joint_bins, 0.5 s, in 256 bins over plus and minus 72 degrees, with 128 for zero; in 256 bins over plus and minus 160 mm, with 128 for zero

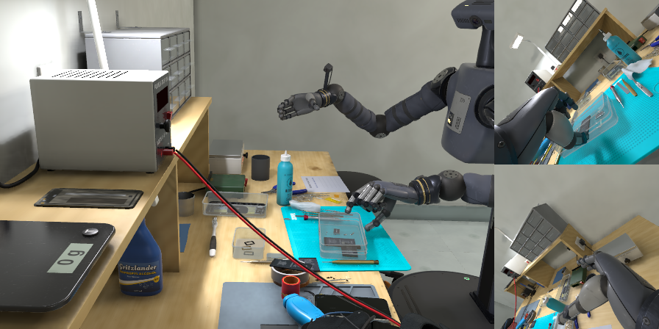R joints 40 38 -29 110 60 -40 86, 600 -80 217, 16 98 -15, 98 -17 -6, 96, tips 15 -12 123, 21 106 124, 4 106 125, -13 107 122, -28 104 102. L joints -41 62 24 130 -8 -33 63, 479 422 54, 64 18 -75, -76 5 -64, 31, tips 15 -15 125, 15 -79 125, 7 -43 74, -10 -40 66, -21 -39 59. Torso joints 496. Camera 712 1511 527, 3 -95 -30, -100 -4 1

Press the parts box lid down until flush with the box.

128 128 128 128 128 128 128 255 128 128 128 128 128 128 128 128 128 128 128 128 128 128 128 121 146 148 129 186 96 101 82 128 128 128 128 128 128 128 128 128 128 128 128 128 128 128 128
